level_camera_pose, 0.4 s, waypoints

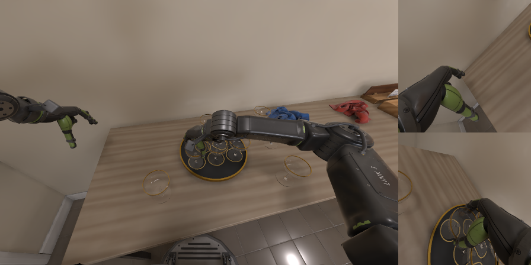R -14 435 337, 0 100 0, -66 0 75, 76, tips 15 4 125, 24 95 125, 6 94 125, -10 43 55, -22 42 51. L -417 343 341, -1 100 1, 0 1 -100, 96, tips 15 12 123, 24 -105 124, 7 -106 125, -10 -40 66, -21 -40 59. Base. Head 0 45. Camera 544, 0 71 70, 100 0 0
R496609334500600500434500575076t500500500i500500500m500500500r500500500l500500500 L396586335499600501500501400096t500500500i500500500m500500500r500500500l500500500 B500500500 E500500

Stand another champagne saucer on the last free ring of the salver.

R497610334500600500434500576061t501507500i499495501m500497500l501499501 L396586335499600501499501400096m500499500l501500499
